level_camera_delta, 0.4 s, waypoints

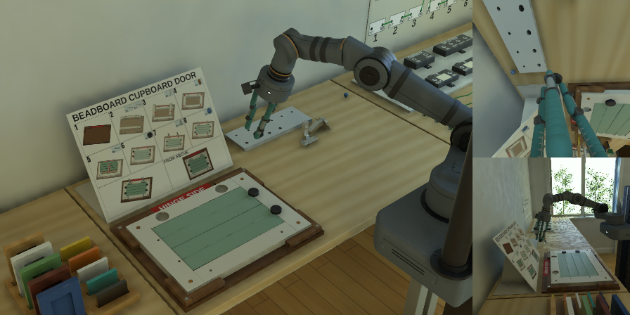R 58 1029 1595, -28 95 12, 89 31 -32, 35. Base. Camera 1906, 0 58 82, 100 0 0

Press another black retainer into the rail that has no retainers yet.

R423499372495463501496 B500500500
